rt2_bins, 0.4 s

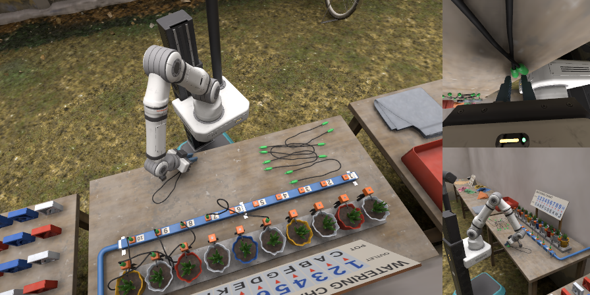R 263 -214 20, -17 70 -69, -97 -24 -1, 19. Base. Camera 802 -364 969, -45 26 -85, 56 83 -5

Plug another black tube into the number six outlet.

0 128 128 126 128 128 128 211 128 128 128
